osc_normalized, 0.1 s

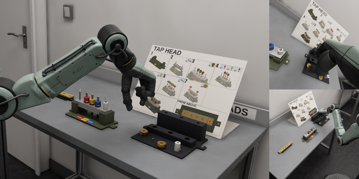R 611 -215 120, 6 1 -100, 100 1 6, 24, tips 19 26 148, 20 86 150, 8 52 87, -13 49 78. Camera -70 -858 453, 69 66 -29, 71 -71 6

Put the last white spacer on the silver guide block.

[0.021, -0.144, -0.042, -0.003, 0.001, 0.028, 0.59, 0.000, 0.000, 0.000, 0.000, 0.000, 0.000, 0.000, 0.000, 0.000, 0.000, 0.000, 0.007]
